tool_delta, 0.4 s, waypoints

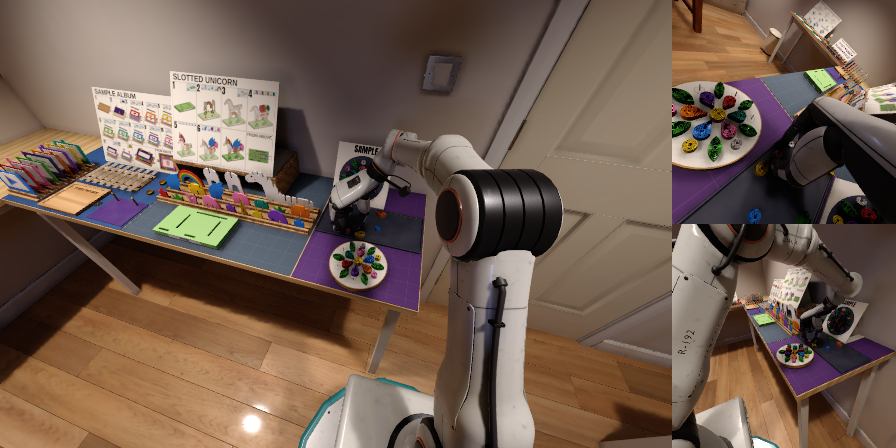R 39 583 555, 0 100 0, -99 0 -15, 12, tips 22 43 176, 22 90 178, 9 62 104, -14 57 92, -31 56 83. Camera 611, 0 71 70, 100 0 0

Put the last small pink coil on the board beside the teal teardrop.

R500500502500500500498t500502501i501498500m499500502r500500502l500499501
